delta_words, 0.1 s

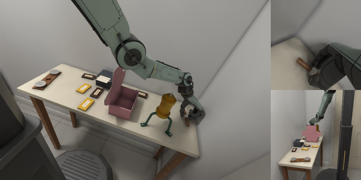R 417 528 488, -1 99 -14, 99 0 -10, 34, tips 19 30 149, 31 82 150, 8 83 150, -13 48 80. Base. Camera 555, 11 62 78, 98 -18 0

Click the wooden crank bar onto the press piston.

R down 5 tipaway 0 close 14t500509500i500492500m500492500r500501500 B500500500
